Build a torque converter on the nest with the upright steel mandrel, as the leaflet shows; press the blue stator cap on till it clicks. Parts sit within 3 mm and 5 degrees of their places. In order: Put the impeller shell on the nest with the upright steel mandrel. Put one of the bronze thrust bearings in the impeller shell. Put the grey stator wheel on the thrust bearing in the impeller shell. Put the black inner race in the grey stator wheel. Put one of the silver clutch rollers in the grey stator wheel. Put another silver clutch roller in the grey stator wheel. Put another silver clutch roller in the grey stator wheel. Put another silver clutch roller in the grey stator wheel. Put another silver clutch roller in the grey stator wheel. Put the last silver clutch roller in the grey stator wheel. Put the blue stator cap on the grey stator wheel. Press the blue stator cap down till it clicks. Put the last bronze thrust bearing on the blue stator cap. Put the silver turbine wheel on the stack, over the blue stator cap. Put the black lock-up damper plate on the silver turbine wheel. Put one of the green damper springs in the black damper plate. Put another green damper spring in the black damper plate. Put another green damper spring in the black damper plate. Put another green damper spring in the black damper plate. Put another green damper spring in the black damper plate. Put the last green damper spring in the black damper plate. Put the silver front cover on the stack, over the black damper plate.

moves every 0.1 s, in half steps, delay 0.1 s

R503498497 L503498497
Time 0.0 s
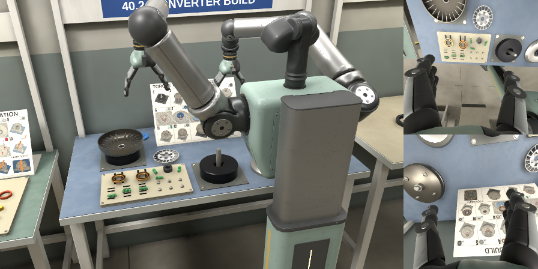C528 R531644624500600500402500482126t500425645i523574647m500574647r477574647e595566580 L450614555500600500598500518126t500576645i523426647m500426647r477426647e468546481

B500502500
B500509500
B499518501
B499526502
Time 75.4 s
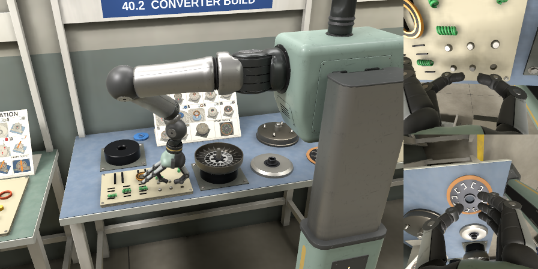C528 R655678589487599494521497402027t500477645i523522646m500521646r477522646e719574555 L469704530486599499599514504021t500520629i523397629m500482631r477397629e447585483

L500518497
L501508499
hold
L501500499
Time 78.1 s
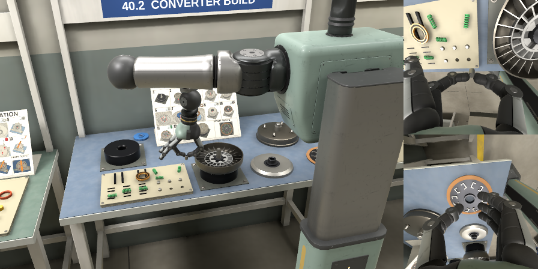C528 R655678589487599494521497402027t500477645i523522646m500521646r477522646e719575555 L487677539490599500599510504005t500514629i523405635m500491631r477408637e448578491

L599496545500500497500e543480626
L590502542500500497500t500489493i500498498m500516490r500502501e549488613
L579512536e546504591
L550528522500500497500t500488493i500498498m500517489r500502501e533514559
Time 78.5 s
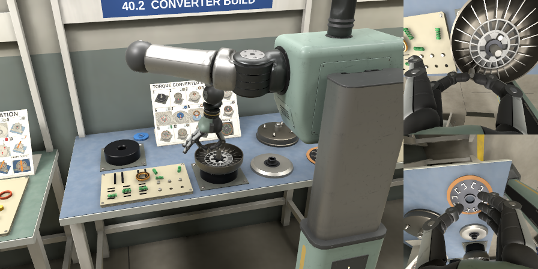C528 R655678589487599495521497402027t500477645i523522646m500521646r477522646e719575555 L508677550491600500600509505005t500514629i523408638m500491631r477410638e457575518

L521536508
L503526497t500487492i500497498m500519488r500502502
hold
L497498497501500499500t500487491m500520486r500502502
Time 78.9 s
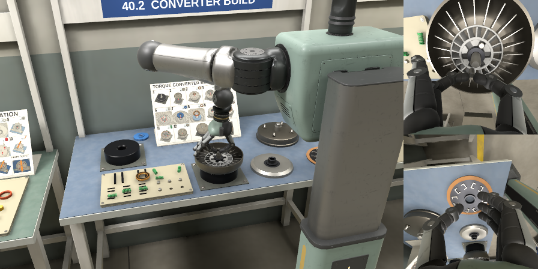C528 R655678589487599494521497402027t500477645i523522646m500521646r477522646e719574555 L515683553492600499600508505005t500513630i523410639m500491631r477412639e462578527

hold
Lt500486490i500494495m500521485r500493495
Li500494495r500486490
Li500494495r500486489
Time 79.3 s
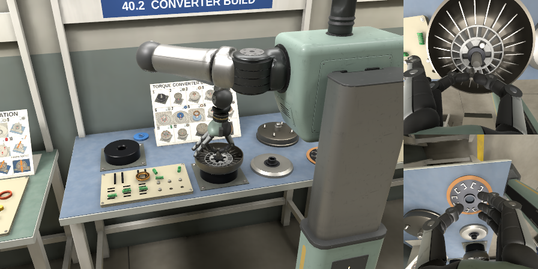C528 R655678589487599494521497402027t500477645i523522646m500521646r477522646e719574555 L515683553493600500600507505005t500513630i523406637m500491631r477412640e461578526

Li500494495r500490491
L500500497i500494495
Li500494494r500494494
Li500495495
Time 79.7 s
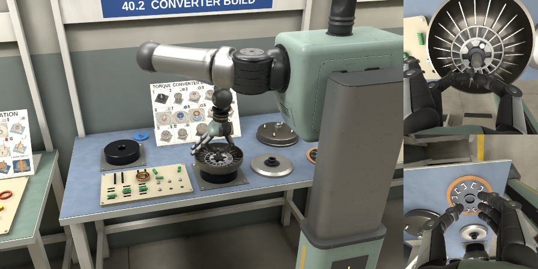C528 R655678589487599494521497402027t500477645i523522646m500521646r477522646e719574555 L515683553493600500600507505005t500513630i523401633m500491631r477401632e461578526

hold
hold
hold
L499510496
L496522493
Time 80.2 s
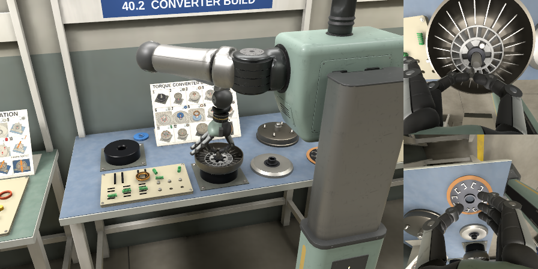C528 R655678589487599494521497402027t500477645i523522646m500521646r477522646e719574555 L515684553493600500600507505005t500513630i523400632m500491631r477399630e461578526

L496522493
L499516496
L500514500
L501512501
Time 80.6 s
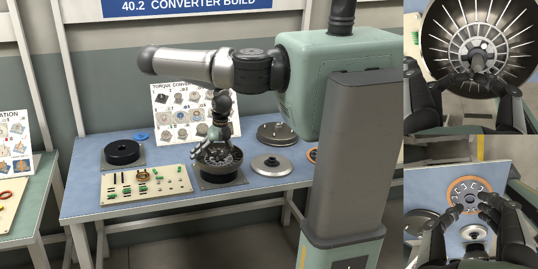C528 R655678589487599494521497402027t500477645i523522646m500521646r477522646e719574555 L515688552493600500600507505005t500513630i523400632m500491631r477399630e461581526

L500512500
L499512499
hold
hold
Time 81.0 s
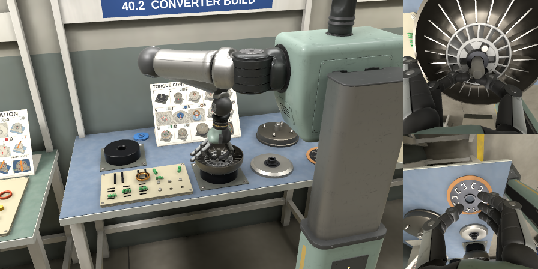C528 R655678589487599494521497402027t500477645i523522646m500521646r477522646e719574555 L514690553493600500600507505005t500513630i523400632m500491631r477399630e462583527

hold
Lt500493495i500497497m500512493r500498498
Lt500500501i500499500m500501500r500499500
L500496497t500501500m500499500
L500492497500498500500
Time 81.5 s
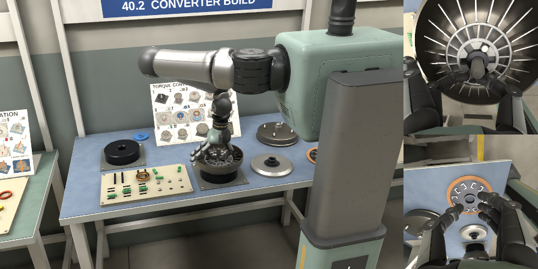C528 R655678589487599494521497402027t500477645i523522646m500521646r477522646e719574555 L515690553493600500600507505005t500514630i523401632m500491631r477399631e462582527

L499468499500490500500t500502500i500501501m500498500
L496444498500480500500t500503500i500499500m500495500r500500501
L480438494500472503500t500506499i500498498m500492499r500499499
L455446487500466503500i500498498m500493499e480454464
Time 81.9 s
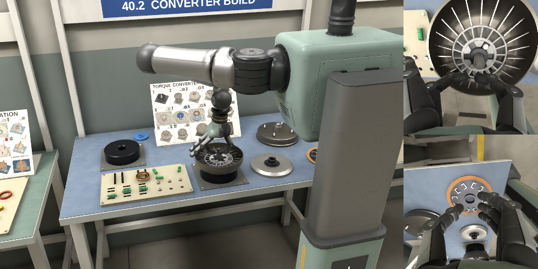C528 R655678589487599494521497402027t500477645i523522646m500521646r477522646e719574555 L514682553493600499599507515010t500516630i523400632m500488631r477398630e461579525

L426470481500464503500i500497497e470458444
L406490478500464503500r500496497
L398500474499466501500r500497498
L396502473497466503500r500496497
